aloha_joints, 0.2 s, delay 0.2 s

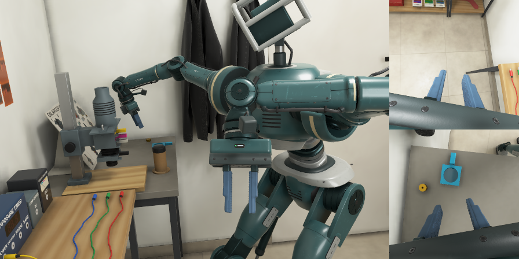R joints -5 105 -30 48 -66 90 -39, 188 -754 123, -30 6 -95, 16 99 1, 47. L joints 124 59 -114 108 -102 90 -90, 497 354 238, 36 35 -87, 70 -71 0, 32. Torso joints 262. Base. Camera 884 834 562, -51 -81 -27, -83 55 -7
[2.172, 1.025, -1.991, 1.890, -1.773, 1.578, -1.569, 0.29, -0.088, 1.827, -0.523, 0.844, -1.151, 1.567, -0.682, 0.43, 0.262, 0.000, 0.000, 0.000]

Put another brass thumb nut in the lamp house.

[2.172, 1.025, -1.991, 1.890, -1.773, 1.578, -1.569, 0.29, 0.042, 1.815, -0.754, 0.859, -1.153, 1.396, -1.011, 0.43, 0.262, 0.000, 0.000, 0.000]
